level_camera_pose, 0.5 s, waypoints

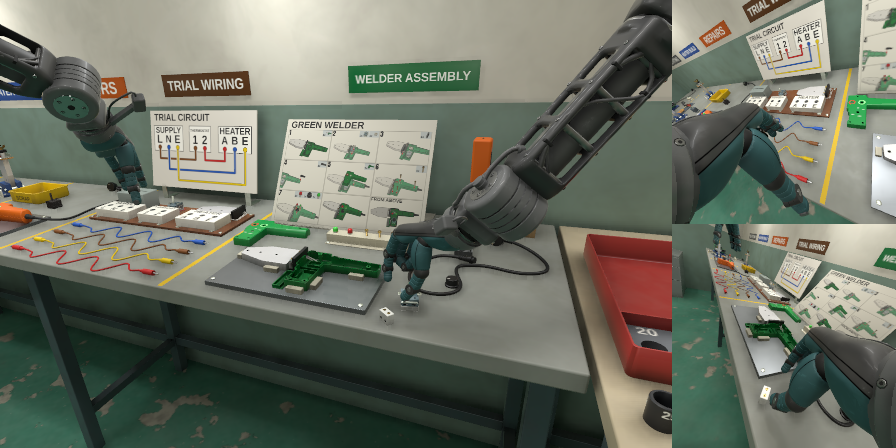R 84 327 570, -31 95 5, -42 -18 89, 21, tips 15 21 125, 15 72 126, 6 43 74, -10 41 66. L -392 204 750, 14 99 7, 37 1 -93, 96, tips 15 12 123, 21 -106 124, 4 -106 125, -13 -107 122. Base. Camera 399, -2 36 93, 100 4 0
R521582393469595505458482589021t500500500i500500500m500500500r500500500 L402551437514599507537501407096t500500500i500500500m500500500r500500500 B500500500

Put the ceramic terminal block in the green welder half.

R519589392469595505458482589011t500507499i500490499m500500498r500500498
